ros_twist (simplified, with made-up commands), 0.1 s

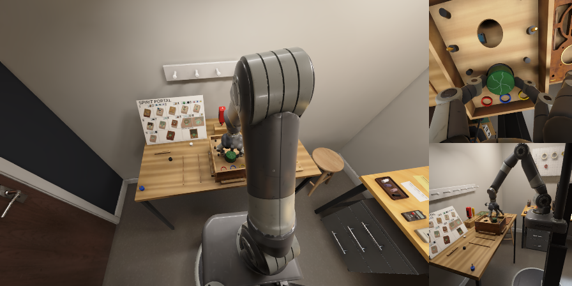R 493 12 127, 1 -2 -100, -20 -98 2, 52, tips 0 -39 175, 30 126 156, 0 36 178, -30 126 155. Base. Head -5 50. Camera 16 150 823, 63 -6 -77, -9 -100 0

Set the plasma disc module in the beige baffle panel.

twist: {linear: {x: 0.000, y: 0.000, z: 0.000}, angular: {x: 0.00, y: 0.00, z: 0.00}}
gripper: {position: 0.046}
thumb: {thumb_x: 0.000, thumb_y: -0.161, thumb_z: 0.030}
index: {index_x: 0.000, index_y: 0.000, index_z: 0.000}
middle: {middle_x: 0.000, middle_y: 0.241, middle_z: 0.061}
ring: {ring_x: 0.000, ring_y: 0.000, ring_z: 0.000}
cmd_vel: {linear: {x: 0.000, y: 0.000}, angular: {z: 0.00}}
head: {pan: 0.00, tilt: 0.00}
